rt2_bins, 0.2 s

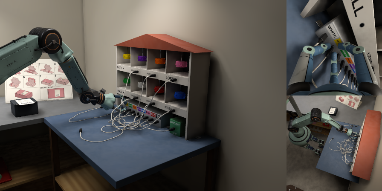R 714 194 46, 91 2 -41, 22 -86 46, 22, tips 0 -19 146, 17 10 146, -17 9 146. Base. Camera -17 -975 454, 58 78 -24, 80 -59 1

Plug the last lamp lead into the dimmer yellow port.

0 124 130 129 128 128 128 206 128 128 128 128 128 128 128 129 129 128 128 128
